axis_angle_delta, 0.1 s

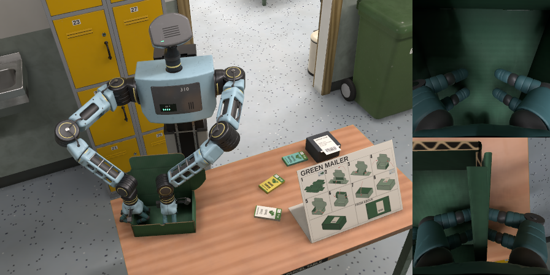R 393 -221 809, 0 -1 -100, -2 -100 1, 3, tips 19 -10 106, 19 9 105, -19 9 105, -19 -10 105. L 393 -73 797, 0 0 -100, 100 -1 0, 37, tips 19 27 111, 19 -26 111, -19 -27 111, -19 27 111. Base. Camera 1525 138 2223, -76 -2 -65, 4 100 -8

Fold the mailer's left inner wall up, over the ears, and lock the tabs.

right position: -0.1 -0.1 -1.2; rotation: -0.19 -0.14 0.97 0.4; gripper: 0.0; thumb: 0.0 0.7 -0.5; index: 0.0 -1.2 -0.8; middle: 0.0 -1.0 -0.7; ring: 0.0 1.2 -0.7
left position: -0.2 0.1 -1.3; rotation: 0.19 -0.98 0.00 0.2; gripper: 4.6; thumb: 0.0 0.4 0.2; index: 0.0 -1.2 0.5; middle: 0.0 -0.9 0.4; ring: 0.0 0.3 0.1
base: 0.0 0.0 0.0
